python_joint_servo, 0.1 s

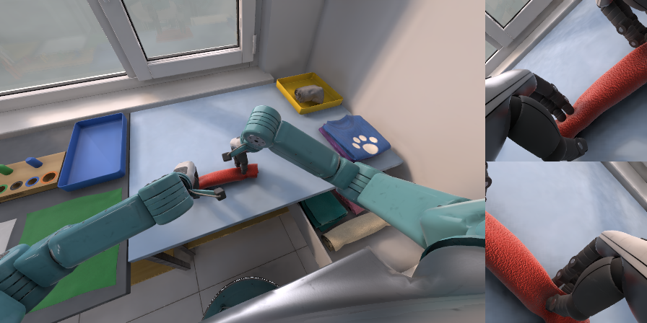R joints 48 27 -42 116 28 -99 48, 502 -129 733, -22 4 -97, 97 6 -22, 10, tips 15 25 125, 23 49 125, 4 50 126. L joints 62 21 -75 121 13 -98 78, 474 22 741, 5 -5 -100, -100 4 -5, 36, tips 15 -21 124, 21 -72 126, 4 -73 126. Torso joints 164. Base. Head -20 54. Camera 202 -25 1205, 55 -20 -81, -34 -94 0
right.servo_j([0.839, 0.463, -0.738, 2.016, 0.493, -1.735, 0.839])
right.gripper.move(0.010)
right.move_thumb(0.015, 0.025, 0.125)
right.move_index(0.023, 0.049, 0.125)
right.move_middle(0.004, 0.050, 0.126)
left.servo_j([1.079, 0.366, -1.302, 2.112, 0.220, -1.715, 1.357])
left.gripper.move(0.036)
left.move_thumb(0.015, -0.021, 0.124)
left.move_index(0.021, -0.072, 0.126)
left.move_middle(0.004, -0.073, 0.126)
torso.move(0.164)
base.move(0.000, 0.000, 0.000)
head.move(-0.351, 0.951)

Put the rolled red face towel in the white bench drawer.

right.servo_j([0.835, 0.465, -0.740, 2.016, 0.491, -1.731, 0.838])
right.gripper.move(0.000)
right.move_thumb(0.016, 0.045, 0.120)
right.move_index(0.020, 0.038, 0.121)
right.move_middle(0.005, 0.043, 0.123)
left.servo_j([1.078, 0.366, -1.302, 2.109, 0.222, -1.713, 1.357])
left.move_index(0.021, -0.073, 0.126)
